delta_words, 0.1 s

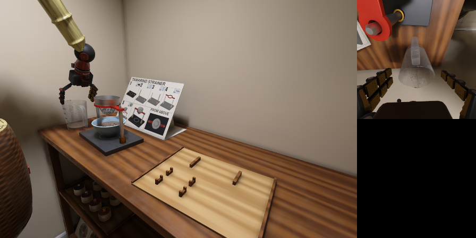R -526 229 919, -40 87 29, -61 -2 -79, 132. Base. Camera 384, 1 32 95, 100 -3 0

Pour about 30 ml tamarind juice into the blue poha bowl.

R right 14 up 40 near 8 tipaway 0 B500500500
